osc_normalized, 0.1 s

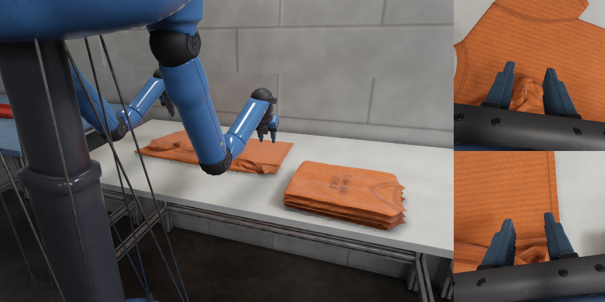R 609 -290 118, 50 3 -87, 6 -100 0, 40. L 675 161 167, 52 7 -85, 15 -99 1, 39. Base. Camera -589 -615 599, 85 36 -40, 38 -93 -3

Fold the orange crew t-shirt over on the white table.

[0.002, 0.000, -0.055, 0.000, 0.000, 0.000, 0.15, -0.002, 0.001, -0.055, 0.000, 0.000, 0.000, 0.16, 0.000, 0.000, 0.000]
